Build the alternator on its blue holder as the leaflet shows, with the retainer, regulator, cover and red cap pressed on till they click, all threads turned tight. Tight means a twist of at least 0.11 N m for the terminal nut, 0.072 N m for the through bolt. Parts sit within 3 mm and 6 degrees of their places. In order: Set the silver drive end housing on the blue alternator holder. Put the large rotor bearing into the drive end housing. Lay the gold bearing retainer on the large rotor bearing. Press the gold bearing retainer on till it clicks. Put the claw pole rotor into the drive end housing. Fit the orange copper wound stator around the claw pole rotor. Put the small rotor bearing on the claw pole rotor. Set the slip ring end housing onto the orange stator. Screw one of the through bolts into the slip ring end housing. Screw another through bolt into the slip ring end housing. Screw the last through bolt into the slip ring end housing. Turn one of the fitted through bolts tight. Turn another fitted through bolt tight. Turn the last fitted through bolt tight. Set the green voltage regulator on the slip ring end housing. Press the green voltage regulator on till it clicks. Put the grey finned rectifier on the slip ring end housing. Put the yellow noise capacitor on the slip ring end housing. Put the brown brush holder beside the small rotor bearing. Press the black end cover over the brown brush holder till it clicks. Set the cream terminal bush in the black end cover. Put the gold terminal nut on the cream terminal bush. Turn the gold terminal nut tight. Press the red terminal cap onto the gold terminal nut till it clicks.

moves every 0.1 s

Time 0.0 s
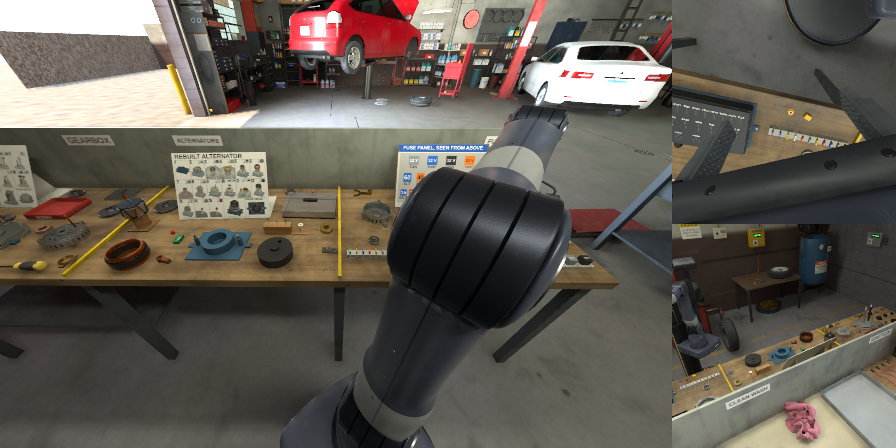C539 R578587344500600500413500451110e523529281

hold
B503501496
B509504485
B518508471
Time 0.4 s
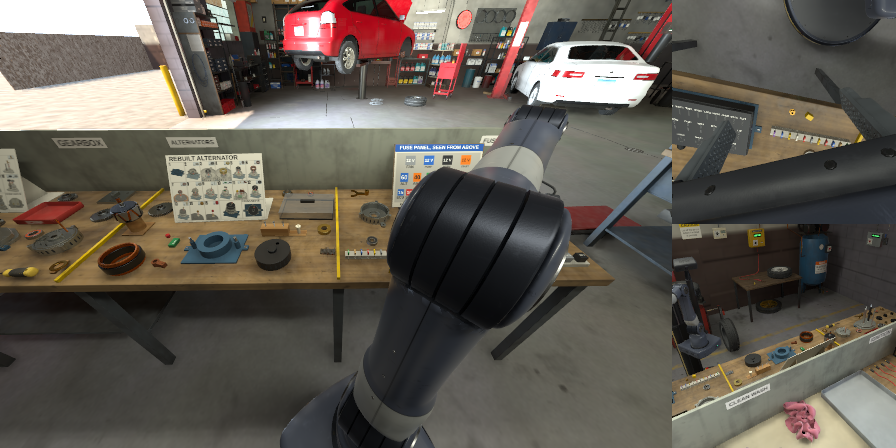C539 R578587344499600500413499451110e523529280

B527511458
B535513446
B541515437
B544516431
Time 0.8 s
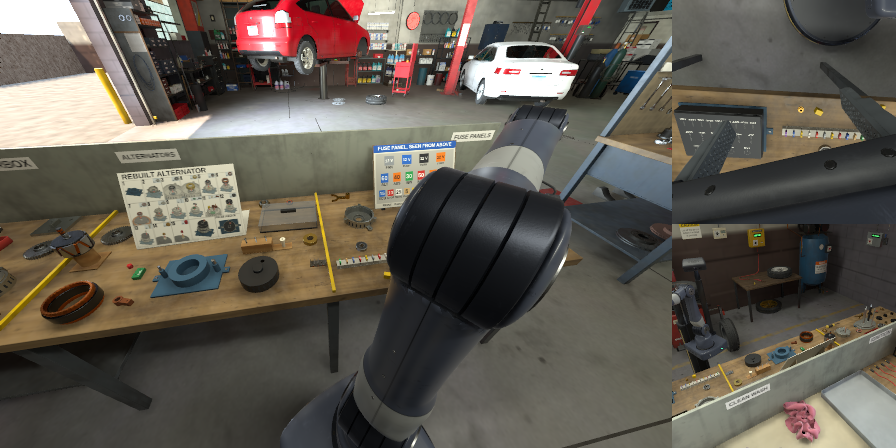C539 R578587344499600500413500451110e524529279

B546516428
B546516428
B544516431
B539515439
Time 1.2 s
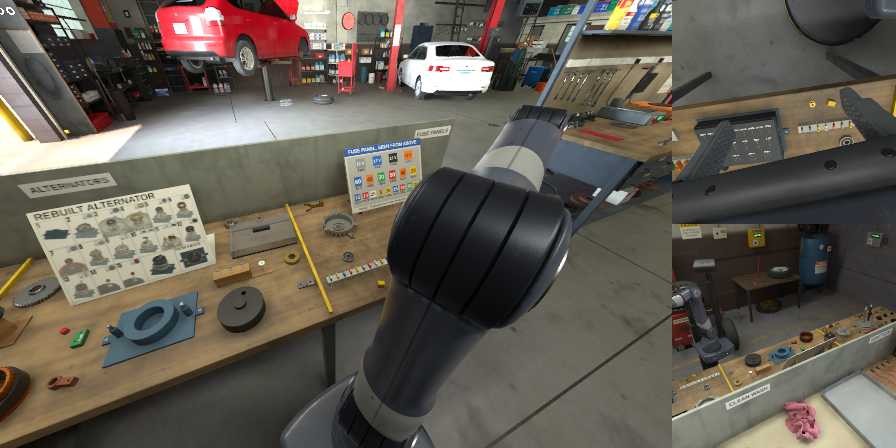C539 R578587344500600500413500451110e524529279

B534513447
B527510458
B518507471
B508504486
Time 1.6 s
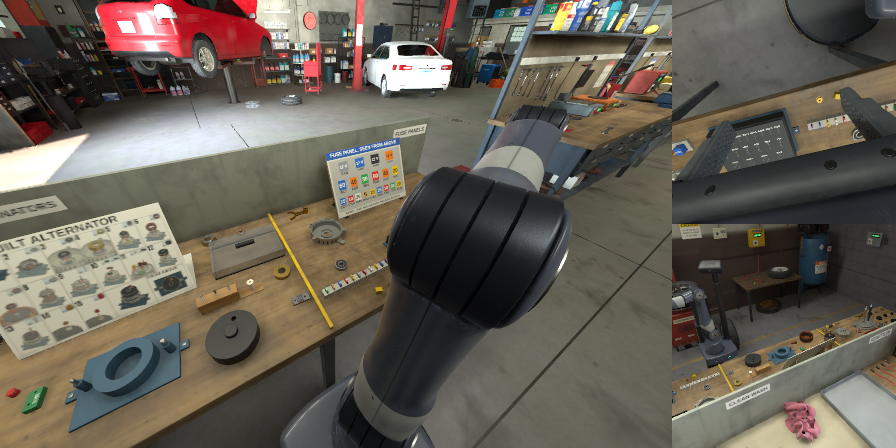C539 R578587344500600500413500451110e523529280

hold
hold
hold
hold
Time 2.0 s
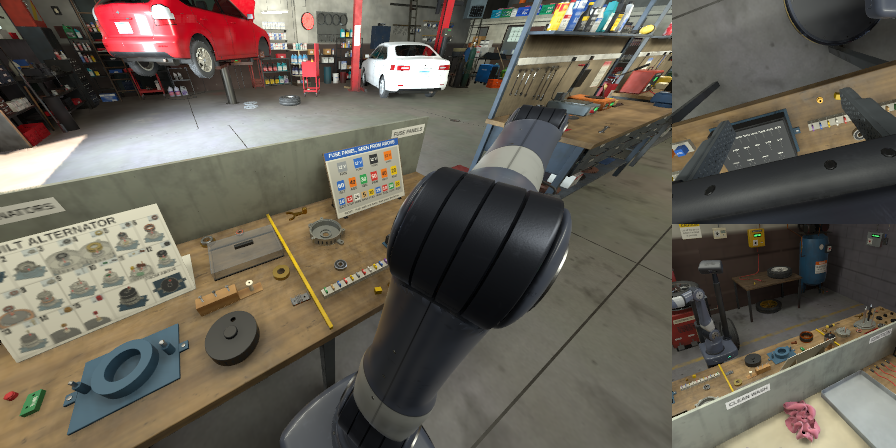C539 R578587344500600500413500451110e523529281

R489507510500500500460
R478514522500500500460
R471519530500500500460
R468521533500500500467
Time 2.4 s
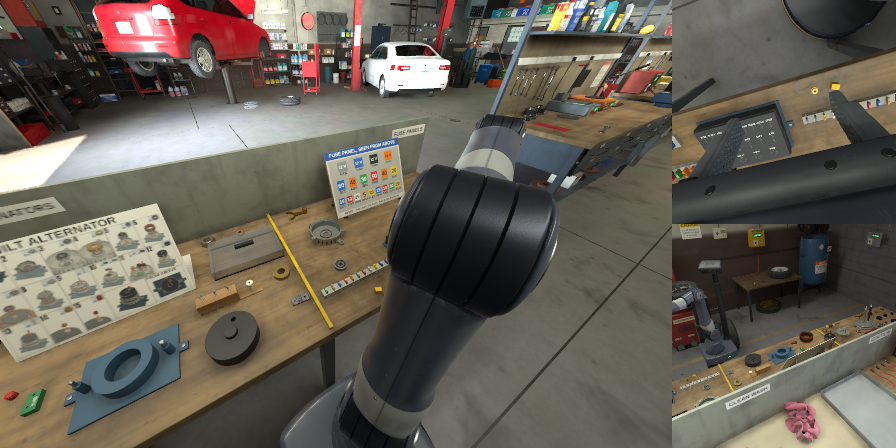C539 R569593354500600500413500451086e523530283

R465523534
R464523534
R465523535
R466522535
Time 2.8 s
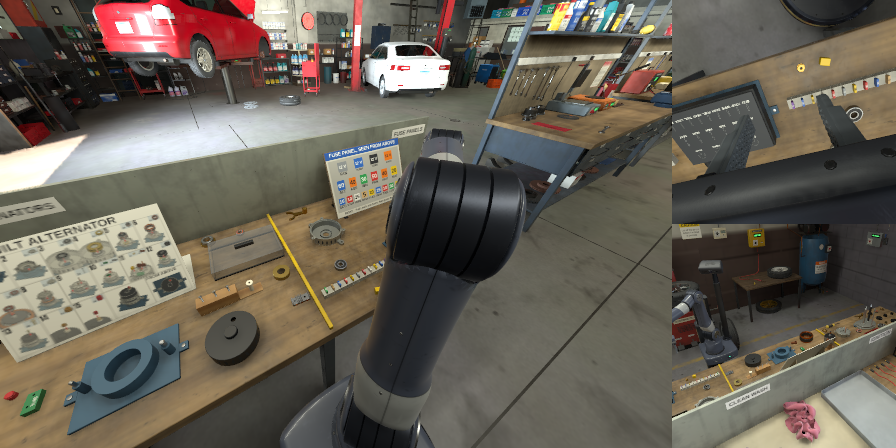C539 R553603369500600499413500451066e523531290

R466522535
R465523535
R465523534
R466522534
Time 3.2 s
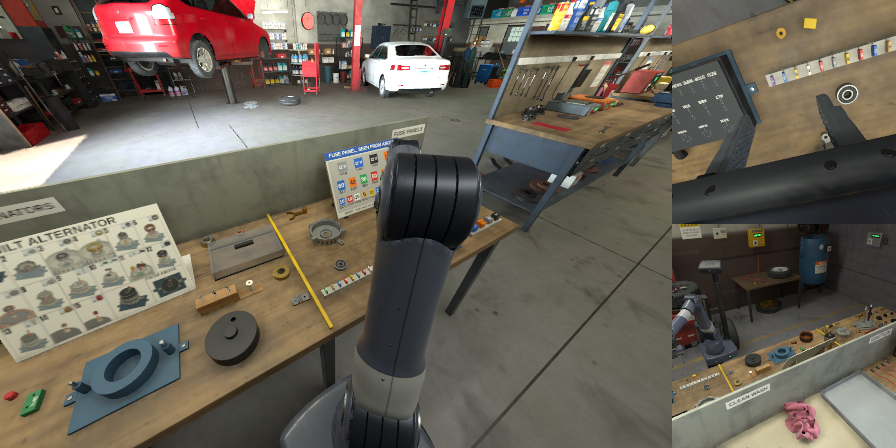C539 R538613384500600499413500451066e523534302

R466522535
R465523535
R465523535
R466522534
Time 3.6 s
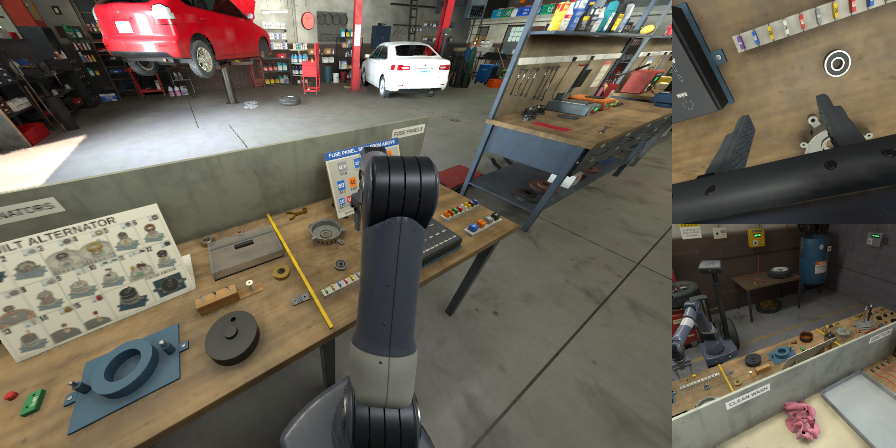C539 R523623399500600499413500451066e520540317

R466523534
R465523534501500500500
R466522534
R465522534
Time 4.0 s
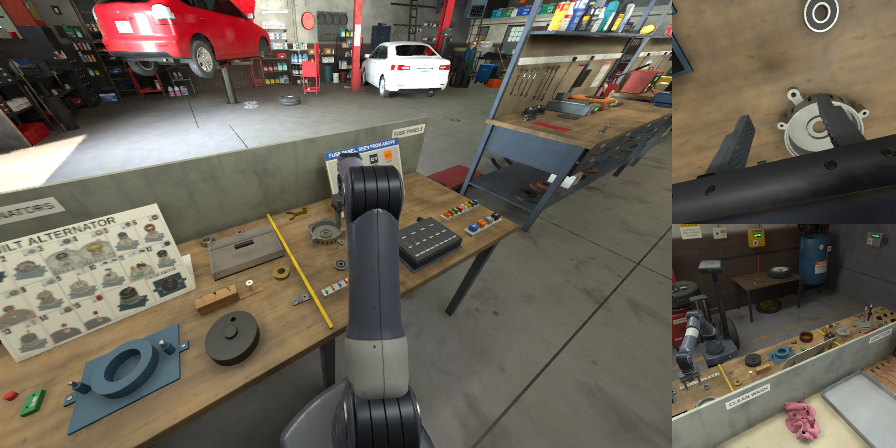C539 R508634415500600499413500451066e514550332

R466522534
R467521532
R472519528
R479514521
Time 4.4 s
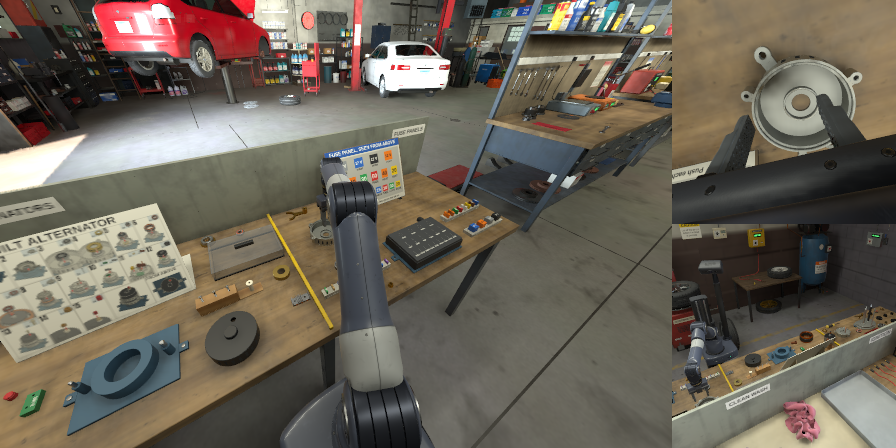C539 R495643428501600499413500451066e507565345

R488508513
R493503506
hold
R500499500
hold
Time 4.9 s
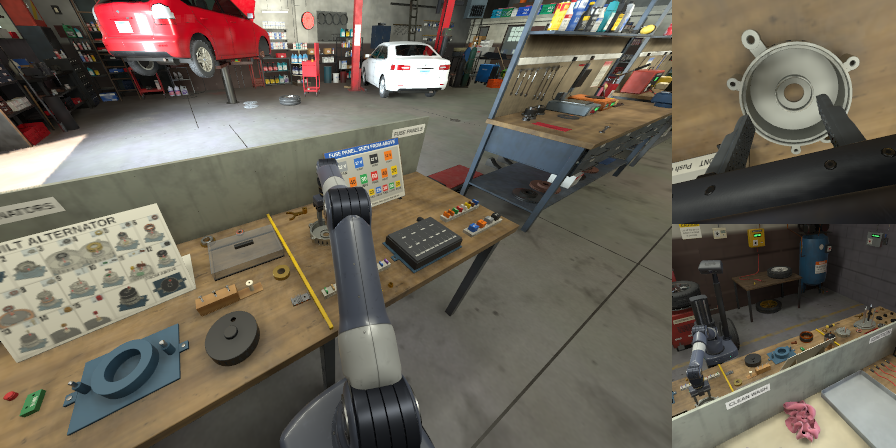C539 R492644431500600500413500451066e505570349

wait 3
R501499499
hold
R501499499
hold
hold
R495510499
R490522499
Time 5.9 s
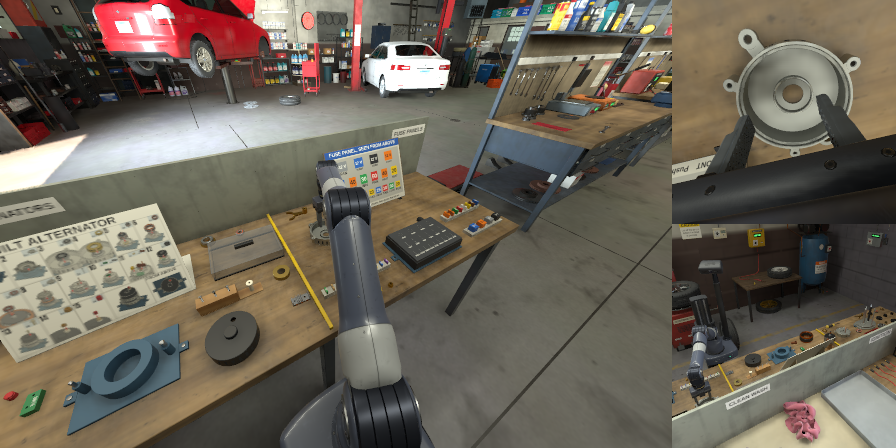C539 R491647431500600500413500451066e505571349

R490531499
R494533500
R498526500
R500516499
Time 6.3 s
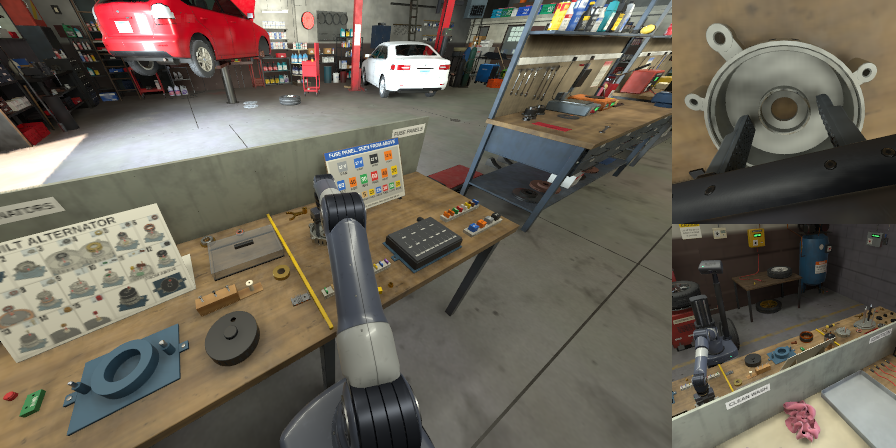C539 R489660431500600500413500451066e503576351

R500507499
hold
hold
R501499499500500500460
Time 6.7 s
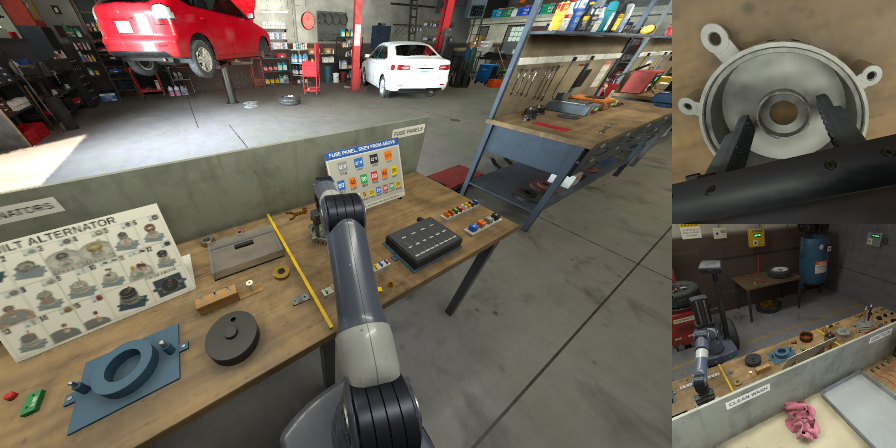C539 R489661431500600500413500451066e503576352

R501499499500500500460
R500499499500500500460
R500499499500500500460
R500499499500500500490
R500499499500500500490
R500499499500500500490
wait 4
R500483499
